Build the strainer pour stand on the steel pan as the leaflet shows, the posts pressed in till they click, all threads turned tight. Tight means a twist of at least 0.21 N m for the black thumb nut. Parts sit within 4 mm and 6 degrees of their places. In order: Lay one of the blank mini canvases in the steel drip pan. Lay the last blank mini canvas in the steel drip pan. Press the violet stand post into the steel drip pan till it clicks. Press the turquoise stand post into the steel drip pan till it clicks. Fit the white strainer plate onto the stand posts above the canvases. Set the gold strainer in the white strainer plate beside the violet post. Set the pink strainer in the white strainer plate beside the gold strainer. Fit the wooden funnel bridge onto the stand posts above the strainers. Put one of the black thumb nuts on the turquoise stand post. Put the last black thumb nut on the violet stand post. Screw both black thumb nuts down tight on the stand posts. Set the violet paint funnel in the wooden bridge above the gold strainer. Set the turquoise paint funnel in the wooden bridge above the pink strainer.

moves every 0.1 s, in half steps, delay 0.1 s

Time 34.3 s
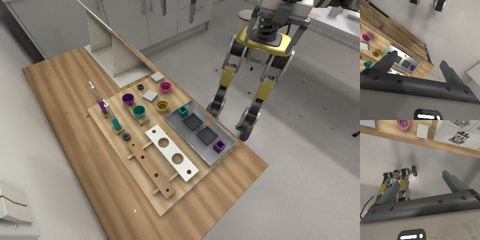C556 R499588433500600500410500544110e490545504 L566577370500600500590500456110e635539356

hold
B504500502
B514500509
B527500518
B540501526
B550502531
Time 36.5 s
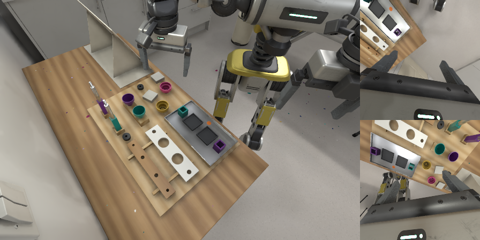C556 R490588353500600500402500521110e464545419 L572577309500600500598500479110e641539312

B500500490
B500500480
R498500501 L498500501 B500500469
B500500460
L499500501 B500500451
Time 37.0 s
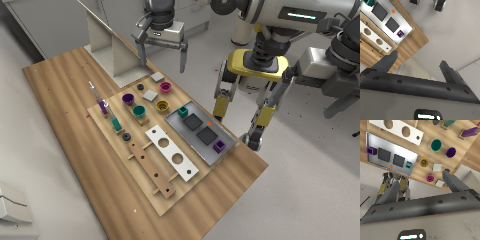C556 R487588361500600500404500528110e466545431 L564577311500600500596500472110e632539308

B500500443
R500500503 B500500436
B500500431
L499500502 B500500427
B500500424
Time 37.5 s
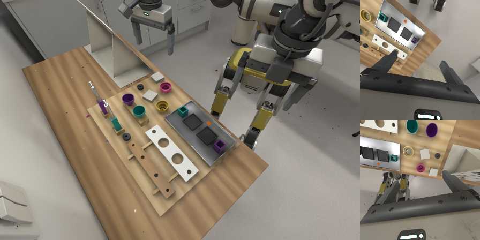C556 R479588388500600500413500550110e476546462 L542577321500600500587500450110e606539301

B500500422
R499500502 B500500423
B500500425
R500500500 B500500427
B500500431
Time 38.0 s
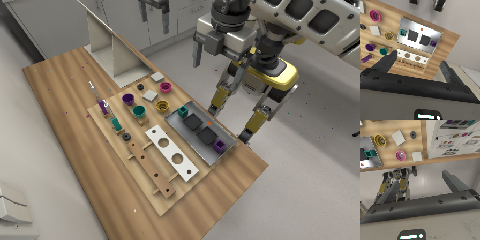C556 R478588423500600500432500573110e497547494 L519577340500600500568500427110e575539302

B500500438
B500500445
L500500498 B500500452
R500500498 B500500461
B500500471
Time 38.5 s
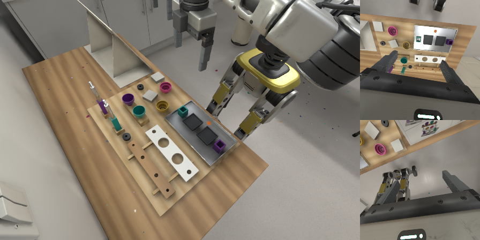C556 R484588447500600500449500586110e517546512 L506577358500600500551500414110e554539308

L500500498 B500500482
B500500492
R498500498 L500500498
hold
R500500500
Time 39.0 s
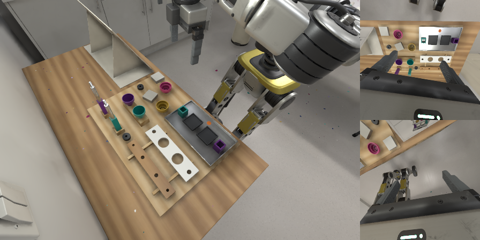C556 R486588452500600500454500589110e520544514 L504577361500600500547500412110e550539309

hold
hold
hold
R502506508500512500500e506510506 L508498484500506500500e514490486
R502514516500526500500e516508510 L518498468500514500500e528484472
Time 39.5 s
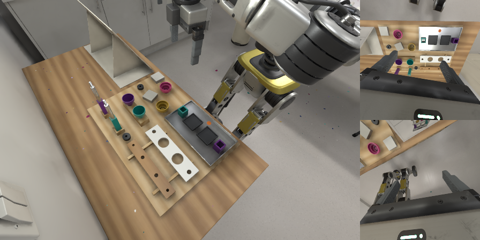C556 R486588452500600500455500589110e521546515 L504577361500600500546500411110e552538308

R504516520500534500500e528484512 L532502448500524500500e542496454
R506518524500536500500 L542508430500532500500e552514440
R506518524500538500500 L546512420500536500500e560522436
R504518524500538500500 L546512418500536500500e562524442
R504518524500538500500 L546514418500536498500e572512446
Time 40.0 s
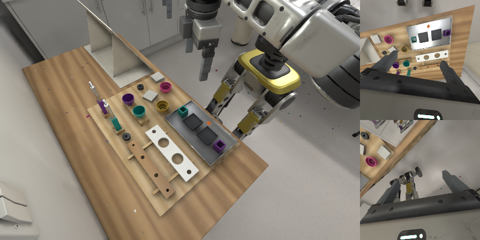C556 R487593458500600500487500599110e530538517 L514578343499600500520500402110e566541293

R506518524500538500500 L546516418500536498500e578504452
R506518524500536500500 L546516420500536500500e578508458
R504518524502536500500 L546518420498538500466
R502518524502538500500 L546520420498538500500
R504520524500538500500 L546520420500536500500
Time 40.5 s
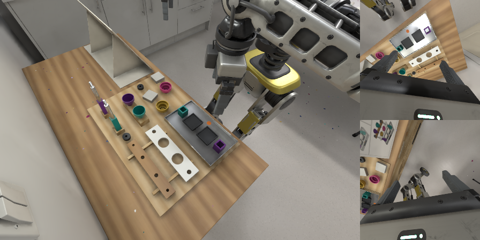C556 R488598465500600500523500597110e537531517 L527583321499600500485500401095e588546282

R504520520500536500500 L546520420500536500500
R502522512500536500495 L546520420500538500500
R496528488500532500500 L546522420500538498500
R490534462500526500493 L544524422498536498500
R486538438500518500500 L542526426498534500500
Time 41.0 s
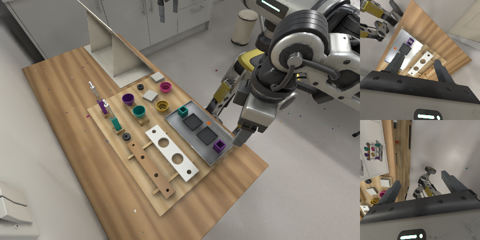C556 R488605466500600500554500584098e534532517 L540589299500600501452501412076e609553278

R482540424500512500492 L540526430500534500500
R484536426500510500500 L534524440500530500500
R486530440500510500500 L526522452498524500500
R486526446500510502500e452650464 L524522458498522500500
R486528440500508502493e454620448 L524524460500520500500
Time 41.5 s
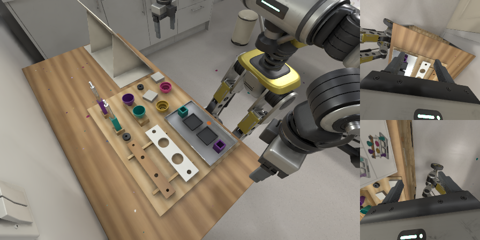C556 R484615448501600500563500577090e514569511 L550596282500600500429500429076e621556279

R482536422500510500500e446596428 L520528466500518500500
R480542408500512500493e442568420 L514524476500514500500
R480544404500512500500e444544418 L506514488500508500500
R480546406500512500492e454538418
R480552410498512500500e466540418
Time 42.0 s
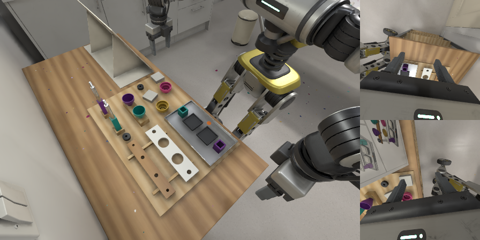C556 R479626425500600501571499570068e500587489 L554601276500600500421500439076e625557280

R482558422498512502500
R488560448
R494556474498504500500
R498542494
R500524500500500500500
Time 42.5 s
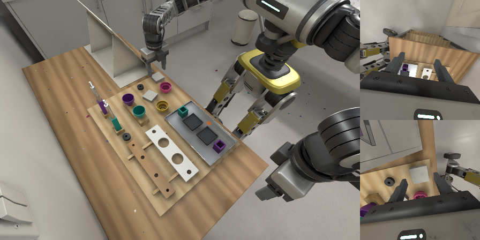C556 R476641410500600500576500564068e498595478 L554601276500600500421500439076e625557280

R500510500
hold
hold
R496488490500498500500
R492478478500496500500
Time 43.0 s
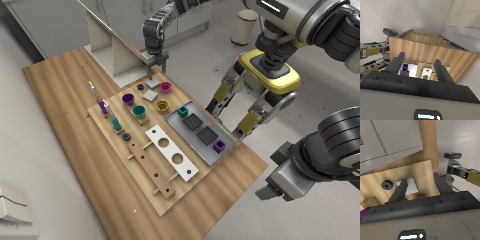C556 R475642410500600500576500565068e497596477 L554601276500600500421500439076e625557280

R490486470500496500500
R490504472498494500500
R494514484
R498516494
R500512500
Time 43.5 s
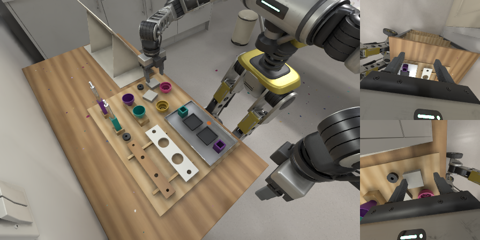C556 R473642404500600500574500568068e496596472 L554601276500600500421500439076e625557280

hold
hold
hold
R496486492
R492478482502500500500
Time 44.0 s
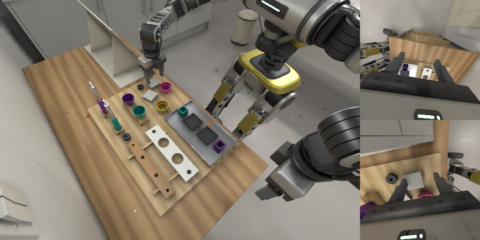C556 R473642403500600499574500568068e496596471 L554601276500600500421500439076e625557280

R490486478
R490502480
R492512490
R498518496
hold
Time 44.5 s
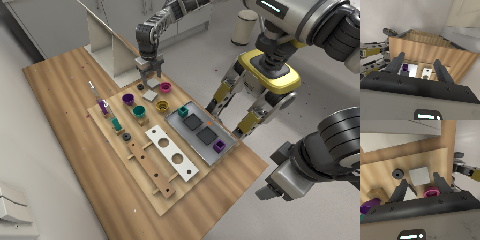C556 R471642399500600501574500568068e494596467 L554601276500600500421500439076e625557280

hold
R500500500
hold
R500502500500498500492
R500514500
R500526500
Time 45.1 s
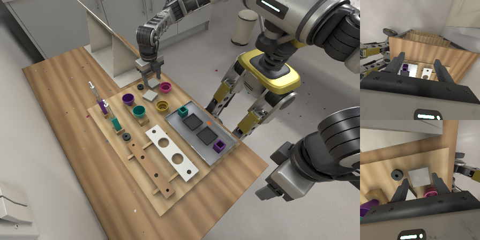C556 R471644399500600500573500568060e495597467 L554601276500600500421500439076e625557280

R500522500
R500510500
hold
hold
R500500500500500500487
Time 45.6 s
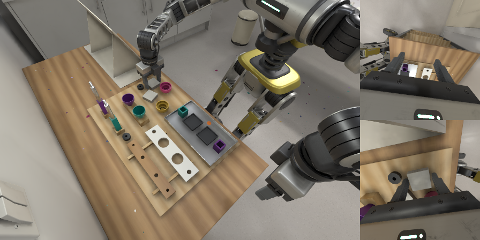C556 R471647399500600500573500568060e495598467 L554601276500600500421500439076e625557280

hold
hold
hold
R500498500
R502478498
R504454496
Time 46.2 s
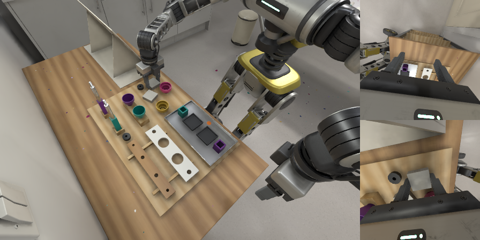C556 R471645399500600500573500568049e495597467 L554601276500600500421500439076e625557280

R512430484
R524418468e470456478
R542428446e464442464
R556450430500502500500e468446448
R564474420e478462434
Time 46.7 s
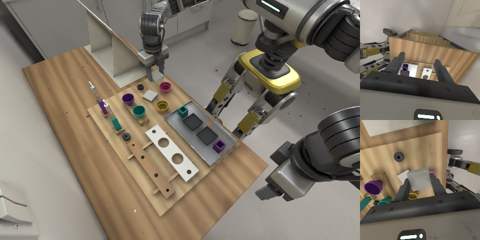C556 R480627388500600500573500568049e488586458 L554601276500600500421500439076e625557280

R566490418e486472424
R566502418500502500500e496486420
R566510418
R568516416500502500500
R568520416498502500500
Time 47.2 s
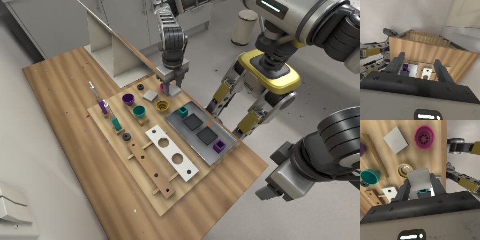C556 R499628365499600501574500567049e488583435 L554601276500600500421500439076e625557280

R568522418498502500500
R566524420500502498500
R566524420500502498500
R566522418498502500500
R566520420
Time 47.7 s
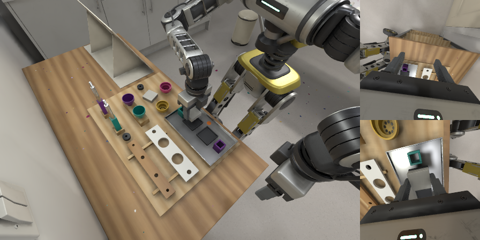C556 R518634342500600501576500565049e499585412 L554601276500600500421500439076e625557280

R562518428
R546516446
R528512466e534506468
R512506484
hold
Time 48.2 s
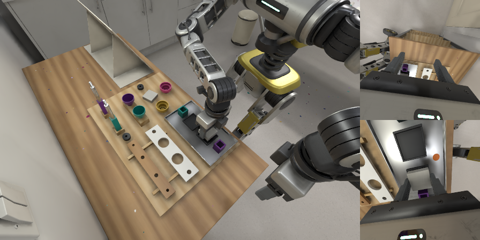C556 R529638330500600500576500565049e510586399 L554601276500600500421500439076e625557280

hold
hold
hold
R498512498
R498522496500502500500
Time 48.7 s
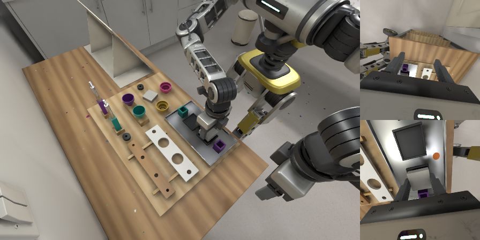C556 R528639329500600500576500565049e510586399 L554601276500600500421500439076e625557280

R498518496
R500508498
hold
hold
R500502500500500500511
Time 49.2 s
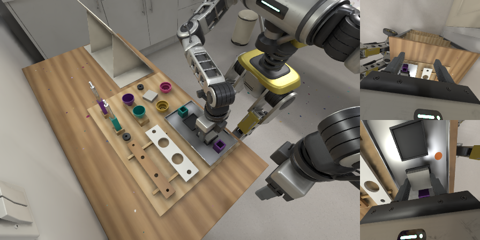C556 R528642329500600500576500565049e511587399 L554601276500600500421500439076e625557280

hold
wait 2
R500500500
R500486500
R496470504
R482464514
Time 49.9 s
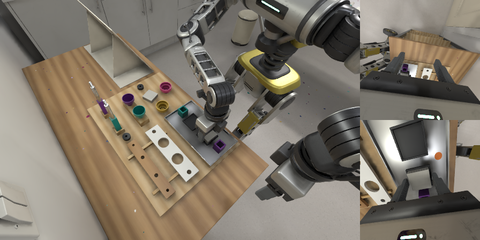C556 R528639329500600500576500565060e510586399 L554601276500600500421500439076e625557280

R466468528
R446476546
R432486560500498498500
R426494566500492498500
R424498568500486500508
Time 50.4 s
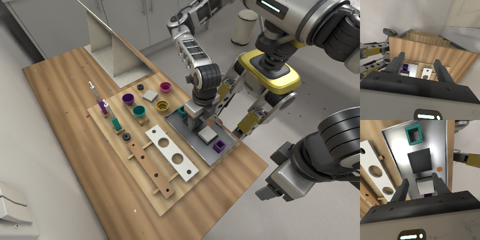C556 R515633341501600500575500566060e498584413 L554601276500600500421500439076e625557280

R424502566500484500500e464504572
R424506566502484500500
R424510568502484500500
R424512568500484500500
R424512566500486500500
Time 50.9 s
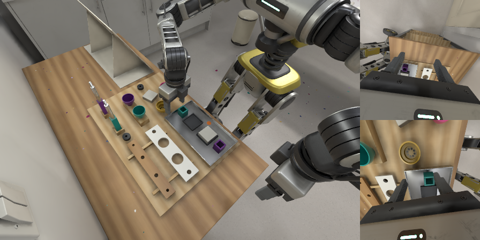C556 R493634359501600500565500576068e489584433 L554601276500600500421500439076e625557280

R426514566502486500500
R428518564502484500500
R432520560500486500500
R446518548500488500500
R462516534500492502500
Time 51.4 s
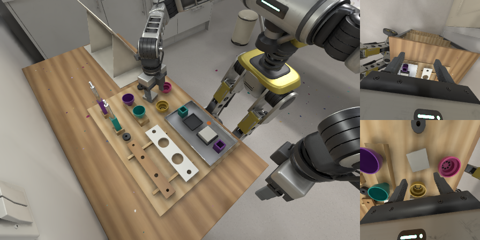C556 R474639377501600500553500584068e486582448 L554601276500600500421500439076e625557280

R482518516500496502500
R494518504
R500512500
hold
hold
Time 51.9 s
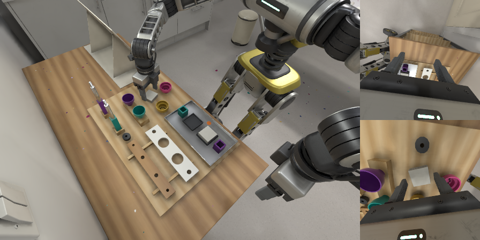C556 R470643380500600500551500586068e486583450 L554601276500600500421500439076e625557280

hold
R500514500
R500526500
R500522500
R500510498
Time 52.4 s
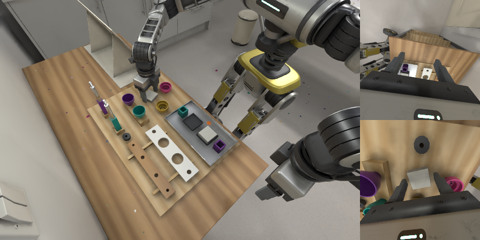C556 R470646380500600500551500586068e487585450 L554601276500600500421500439076e625557280

hold
hold
R500500502500500500479
hold
hold
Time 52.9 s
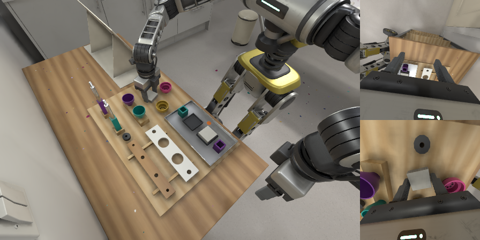C556 R470647380500600500551500586049e487585450 L554601276500600500421500439076e625557280

hold
R500496498
R502480498500494500497
R504464494500486500500
R514454486500476500500
R528452478500468498500
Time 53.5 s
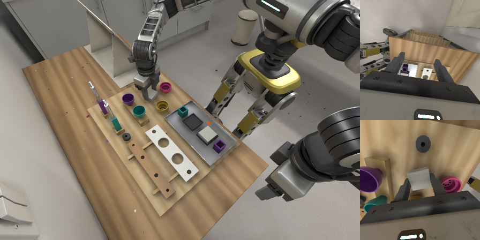C556 R471642379500600500544500590049e486582449 L554601276500600500421500439076e625557280

R536456470500466500500
R542466464500466500500
R548476462500464500500
R548480462502464500500
R548484460500466500500
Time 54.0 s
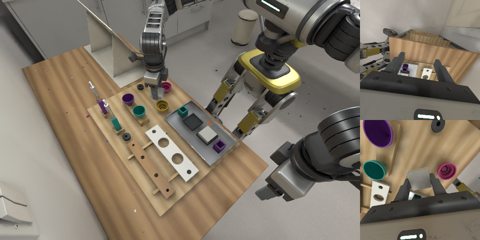C556 R482632370500600500512500599049e486578441 L554601276500600500421500439076e625557280

R550490458500466498500
R552494458500466498500
R550496460500466500500
R550500460500466500500
R550504460500466500500e516508456
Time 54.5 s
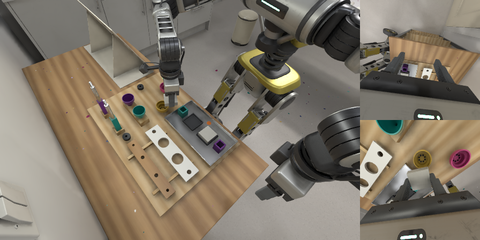C556 R496629359500600501479499598049e488578429 L554601276500600500421500439076e625557280

R552508460498464500500
R552510460498464500500
R550516462500466500500
R548522466500468500500
R538528474500470500500
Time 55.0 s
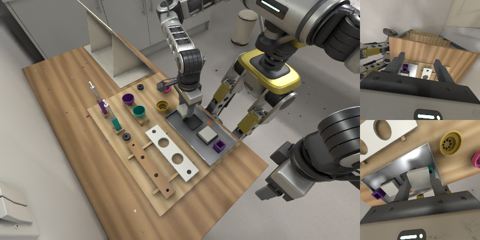C556 R510633348500600500448500585049e494580417 L554601276500600500421500439076e625557280

R526530482500474500500
R514520490500486500500
hold
hold
hold
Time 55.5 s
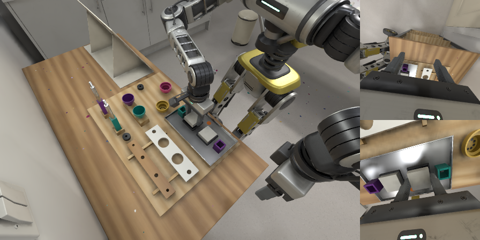C556 R515638344500600500436500576049e496581414 L554601276500600500421500439076e625557280

hold
R502514500500500498500
R502526500
R502522502
R500510500
hold
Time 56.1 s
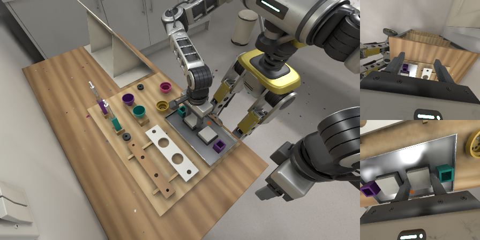C556 R516641345501600501436500577049e497583414 L554601276500600500421500439076e625557280

hold
hold
R500504500500498500511
hold
hold
R500502500
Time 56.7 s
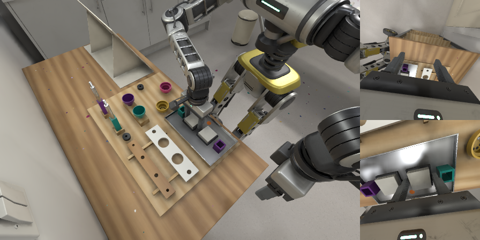C556 R516642344501600501435500576060e497583414 L554601276500600500421500439076e625557280

R500492500
R498476500
R486462502498502500500
R466456506
R442458508496508504500
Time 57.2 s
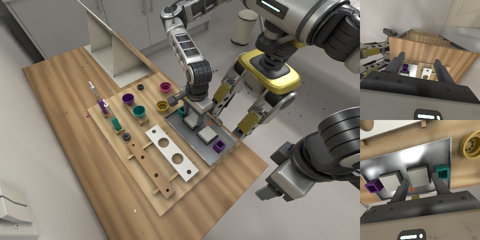C556 R512634345501600500436501576060e494579415 L554601276500600500421500439076e625557280

R418464510492518510500
R404470511490524514500
R398474511490526516500
R398478513492526516485e486490528
R398482513492526516500
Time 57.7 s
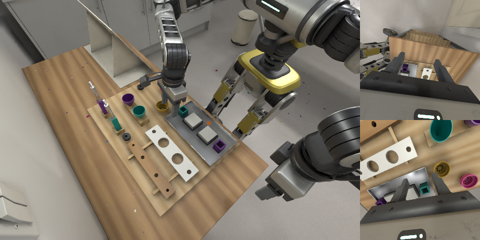C556 R486626348487599493453500588058e489574424 L554601276500600500421500439076e625557280

R398484515492524516500
R396482515494524518500
R396482515496526518500
R396484515494526518500
R396486517496524518500
